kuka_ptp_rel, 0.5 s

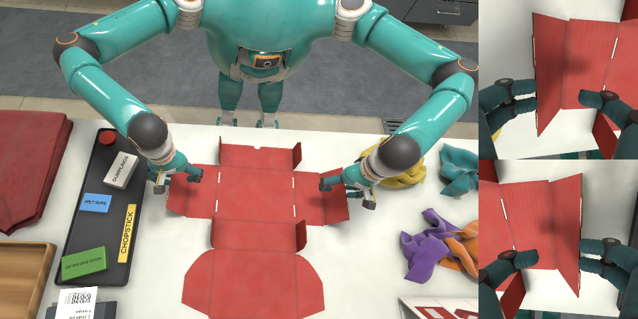R joints 103 72 -61 97 -83 90 -38, 550 -219 67, 2 13 -99, -3 -99 -13, 42, tips 0 -30 129, 12 29 129, -12 30 129. L joints 110 70 -70 93 -79 87 -43, 561 207 66, 0 -13 -99, -3 -99 13, 43, tips 0 31 130, 12 -30 130, -12 -30 130. Torso joints 351. Base. Camera 807 -104 742, -44 6 -90, -2 100 7

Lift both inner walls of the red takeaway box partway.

R: PTP_REL {A1 -2.75, A2 -1.94, A3 3.44, A4 0.25, A5 3.39, A6 -6.40, A7 1.10}
R: GRIP(38.4)
R: SET_index({index_x 0.0, index_y 1.8, index_z 1.4})
R: SET_middle({middle_x 0.0, middle_y 0.7, middle_z 1.8})
L: PTP_REL {A1 -2.68, A2 -1.68, A3 3.53, A4 0.40, A5 3.84, A6 -5.72, A7 1.29}
L: GRIP(38.7)
L: SET_index({index_x 0.0, index_y -0.2, index_z 1.3})
L: SET_middle({middle_x 0.0, middle_y -0.3, middle_z 1.3})
